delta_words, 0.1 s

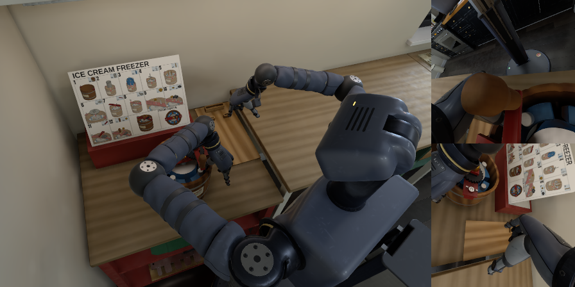R 156 781 772, 29 95 7, -93 27 24, 68, tips 15 -10 124, 15 102 125, 6 44 74, -10 40 66, -21 39 60. L 60 909 572, -9 99 6, -80 -11 59, 70, tips 15 11 123, 15 -104 124, 6 -44 74, -9 -40 66, -21 -39 60. Base. Camera 1063, 5 78 62, 100 -6 0

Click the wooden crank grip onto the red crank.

R right 0 open 1t499501500i500501500m500500500r500500499l500500500 L down 7 near 1 tipaway 0 close 1t500500500i500501501m500500501r500500500l500500500 B500500500
